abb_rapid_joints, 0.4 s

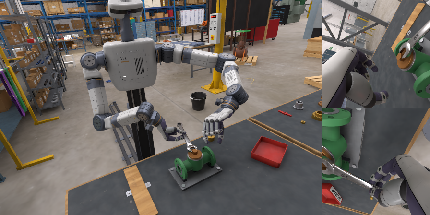R joints 23 2 -45 101 37 -77 156, 463 169 979, 22 96 -18, -6 -17 -98, 0, tips 14 40 124, 24 54 126, 6 55 125, -10 43 56, -22 42 51. L joints 67 60 -79 86 132 -40 -97, 619 242 1037, 47 -23 -85, -4 96 -28, 28, tips 15 -17 125, 15 -76 125, 6 -43 74, -10 -40 66, -22 -39 59. Torso joints 809. Base. Camera 1121 -59 1492, -87 17 -45, 24 97 -9
T_ROB_R: MoveAbsJ [22.7,1.5,-44.5,100.6,37.5,-76.7,155.6], vmax, fine, tool0;
T_ROB_R: g_MoveTo 0.0;
T_ROB_R: Set_thumb [14.4,40.2,123.5];
T_ROB_R: Set_index [24.1,54.0,125.6];
T_ROB_R: Set_middle [5.6,54.7,124.6];
T_ROB_R: Set_ring [-9.9,43.3,56.0];
T_ROB_R: Set_little [-21.9,41.5,50.8];
T_ROB_L: MoveAbsJ [67.1,59.9,-79.1,85.9,132.0,-39.8,-96.9], vmax, fine, tool0;
T_ROB_L: g_MoveTo 27.6;
T_ROB_L: Set_thumb [15.3,-17.4,124.6];
T_ROB_L: Set_index [15.2,-76.5,125.4];
T_ROB_L: Set_middle [6.2,-43.4,74.2];
T_ROB_L: Set_ring [-10.0,-39.9,66.0];
T_ROB_L: Set_little [-21.7,-39.3,59.3];
Set_torso [808.6];
Set_base [0.0,0.0,0.0];

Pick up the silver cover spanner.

T_ROB_R: MoveAbsJ [24.4,0.5,-43.8,97.1,38.3,-75.9,154.0], vmax, fine, tool0;
T_ROB_R: Set_thumb [21.5,83.3,95.5];
T_ROB_R: Set_index [17.3,28.8,111.6];
T_ROB_R: Set_middle [4.7,32.8,110.6];
T_ROB_R: Set_ring [-10.0,43.1,55.9];
T_ROB_R: Set_little [-21.3,41.6,51.5];
T_ROB_L: MoveAbsJ [67.1,59.9,-79.1,86.0,132.0,-39.8,-96.9], vmax, fine, tool0;
T_ROB_L: g_MoveTo 27.4;
T_ROB_L: Set_thumb [15.3,-17.0,124.6];
T_ROB_L: Set_index [15.2,-76.4,125.4];
T_ROB_L: Set_middle [6.3,-43.5,74.1];
T_ROB_L: Set_ring [-10.1,-40.0,65.9];
T_ROB_L: Set_little [-21.5,-39.3,59.3];
Set_base [-0.2,0.0,0.0];
